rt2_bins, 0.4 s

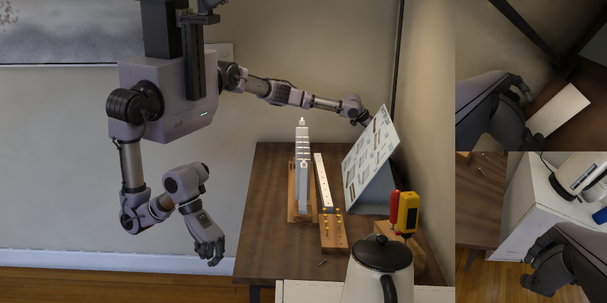R 369 -288 81, -12 -5 -99, 99 0 -12, 17, tips 15 31 124, 22 63 125, 5 63 126, -11 40 66, -27 37 59. L 377 828 34, -8 19 -98, -92 -39 0, 36, tips 16 -12 113, 24 -81 115, 5 -44 74, -11 -40 66, -27 -38 59. Base. Camera 1134 -1163 853, -57 73 -37, 80 61 -3

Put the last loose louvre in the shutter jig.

0 128 128 128 128 128 128 210 128 128 128 128 128 128 128 128 128 128 128 128 128 128 128 128 128 107 128 128 128 160 128 128 128 128 128 128 128 128 128 128 128 128 128 128 128 128 128 128
